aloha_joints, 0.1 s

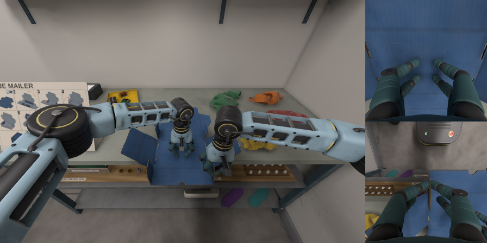R joints 91 43 -93 116 -90 88 163, 403 -117 878, 0 0 -100, -2 100 0, 0, tips 19 0 128, 19 13 130, -19 30 131, -19 -29 131. L joints 95 9 -106 72 -81 77 152, 512 5 838, 0 0 -100, -1 100 0, 24, tips 18 20 131, 19 -20 131, -19 -19 131, -19 20 131. Torso joints 620. Base. Camera 135 0 1329, 76 0 -65, 0 -100 0
[1.650, 0.159, -1.848, 1.257, -1.410, 1.346, 2.654, 0.21, 0.018, 0.020, 0.131, 0.019, -0.020, 0.131, -0.019, -0.019, 0.131, -0.019, 0.020, 0.131, 1.592, 0.742, -1.622, 2.032, -1.574, 1.532, 2.842, 0.00, 0.019, 0.000, 0.128, 0.019, 0.013, 0.130, -0.019, 0.030, 0.131, -0.019, -0.029, 0.131, 0.620, 0.000, 0.000, 0.000]

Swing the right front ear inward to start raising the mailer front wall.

[1.637, 0.157, -1.858, 1.256, -1.421, 1.329, 2.654, 0.22, 0.018, 0.020, 0.132, 0.019, -0.021, 0.132, -0.019, -0.022, 0.132, -0.019, 0.020, 0.131, 1.592, 0.741, -1.621, 2.027, -1.571, 1.534, 2.838, 0.00, 0.019, 0.015, 0.118, 0.019, 0.000, 0.125, -0.019, 0.029, 0.131, -0.019, -0.030, 0.131, 0.619, 0.000, 0.000, 0.000]
